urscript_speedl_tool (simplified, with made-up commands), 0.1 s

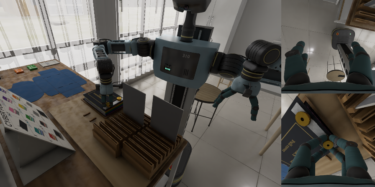R -155 493 641, 0 100 0, 15 0 -99, 4, tips 19 -10 131, 19 11 131, -19 11 131, -19 -9 132. L 383 342 446, 0 100 0, -85 0 53, 112, tips 19 66 131, 19 -66 131, -19 -66 131, -19 66 131. Base. Camera 576, 3 55 84, 100 -5 0

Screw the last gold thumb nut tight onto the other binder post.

right: speedl(in_tool([-0.002, -0.001, -0.009, 0.00, 0.00, 0.37]), a=5)
right: rq_move(254)
right: set_thumb([0.000, 0.033, 0.001])
right: set_index([0.000, -0.028, 0.001])
right: set_middle([0.000, -0.021, 0.001])
right: set_ring([0.000, 0.022, 0.001])
left: speedl(in_tool([0.000, 0.000, 0.000, 0.00, 0.00, 0.00]), a=5)
left: rq_move(0)
left: set_thumb([0.000, 0.000, 0.000])
left: set_index([0.000, 0.000, 0.000])
left: set_middle([0.000, 0.000, 0.000])
left: set_ring([0.000, 0.000, 0.000])
set_base([0.000, 0.000, 0.00])
